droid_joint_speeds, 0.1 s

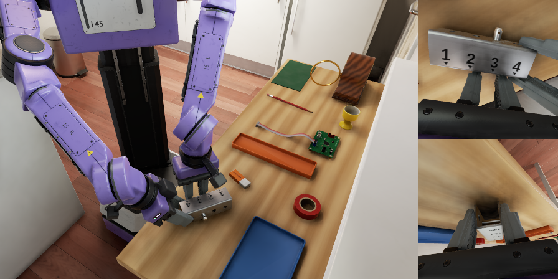R joints 79 -5 65 30 126 68 79, 608 79 26, -9 58 -81, -99 -15 0, 40. L joints 115 -1 19 79 -15 -43 -130, 567 120 24, 5 -3 -100, 15 -99 4, 24. Torso joints 735. Camera 1017 34 631, -71 19 -68, 24 97 1

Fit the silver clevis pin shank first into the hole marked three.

[0.00, 0.00, 0.00, 0.00, 0.00, 0.00, 0.00, 0.68, 0.00, 0.00, 0.00, 0.00, 0.00, 0.00, 0.00, 0.68, 0.000]
